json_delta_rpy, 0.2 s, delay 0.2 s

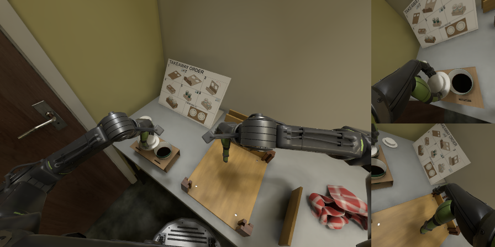R 394 -107 986, 0 0 -100, 99 14 0, 96, tips 15 -12 123, 24 105 124, 6 106 125, -10 40 66, -22 39 60. L 428 190 944, 0 1 -100, -100 0 0, 49, tips 15 -13 125, 23 -78 126, 6 -77 125, -10 -41 61, -21 -40 55. Base. Camera 102 6 1411, 68 5 -74, 8 -100 0

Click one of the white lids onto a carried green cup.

{"left": {"position": {"x": 0.4, "y": 0.0, "z": -0.5}, "grip": 0.35}}
